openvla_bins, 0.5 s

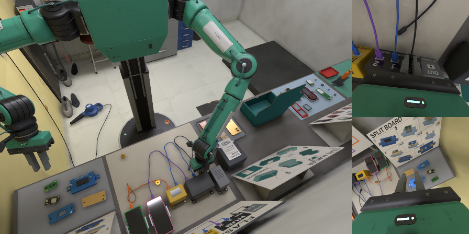R -448 166 620, 6 90 43, -99 10 -9, 23. L 129 281 957, 6 70 71, 90 -35 28, 10. Base. Camera 1816, 2 -57 -82

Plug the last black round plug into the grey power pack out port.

128 128 128 128 128 128 54 124 99 117 123 135 132 50 128 128 128
